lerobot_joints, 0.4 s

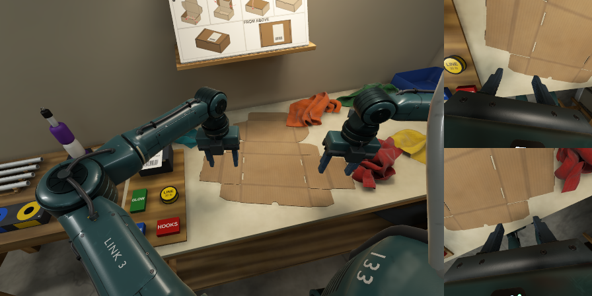R joints 96 46 -90 118 96 -88 91, 392 -142 127, 2 7 -100, -31 -95 -7, 62. L joints 101 38 -98 92 102 -85 36, 494 156 135, -1 -8 -100, -31 -95 8, 62. Torso joints 323. Base. Camera 83 212 600, 71 -9 -70, -20 -98 -7
{"right_j1.pos": 95.8, "right_j2.pos": 45.6, "right_j3.pos": -89.6, "right_j4.pos": 118.3, "right_j5.pos": 95.7, "right_j6.pos": -87.9, "right_j7.pos": 90.6, "right_grip.pos": 56, "left_j1.pos": 101.4, "left_j2.pos": 37.7, "left_j3.pos": -98.1, "left_j4.pos": 92.2, "left_j5.pos": 102.3, "left_j6.pos": -85.3, "left_j7.pos": 35.6, "left_grip.pos": 56, "t1.pos": 323.1, "forward.pos": 0.0, "left.pos": 0.0, "turn_left.pos": 0.0}

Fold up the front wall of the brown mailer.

{"right_j1.pos": 89.5, "right_j2.pos": 46.1, "right_j3.pos": -96.4, "right_j4.pos": 118.9, "right_j5.pos": 86.4, "right_j6.pos": -80.0, "right_j7.pos": 90.7, "right_grip.pos": 56, "left_j1.pos": 94.7, "left_j2.pos": 37.8, "left_j3.pos": -102.3, "left_j4.pos": 93.7, "left_j5.pos": 96.5, "left_j6.pos": -77.1, "left_j7.pos": 36.5, "left_grip.pos": 56, "t1.pos": 322.8, "forward.pos": 0.0, "left.pos": 0.0, "turn_left.pos": 0.0}
